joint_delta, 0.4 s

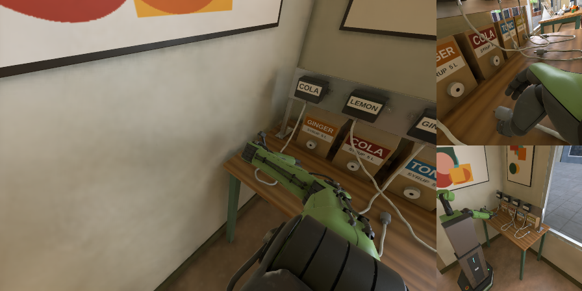R joints -1 55 80 -112 169, 284 -686 60, 7 -75 -66, -98 -16 8, 48, tips 15 16 124, 23 79 125, 7 79 125, -10 41 65. Torso joints 716. Base. Head -46 40. Camera 109 -61 631, 53 -55 -65, -72 -70 0

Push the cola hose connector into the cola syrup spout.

R586474364517485492t500503500i500498500m500498500r500500500 B500500500 E500500
